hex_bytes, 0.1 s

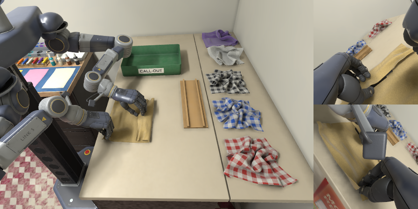R -251 610 486, 0 100 0, 92 0 38, 0, tips 15 41 125, 22 52 126, 5 49 125, -13 47 122, -28 49 109. L -120 614 584, 41 91 -10, -88 42 22, 19, tips 15 -30 124, 21 -65 125, 5 -64 125, -12 -63 122, -28 -64 109. Base. Camera 641, -5 70 72, 100 7 0

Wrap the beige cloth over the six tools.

800800800800800800FFF800800800800800800800800800800800800800800800800800800800800800D467FB7F18017FF8117FB800800800800800800800800800800800800
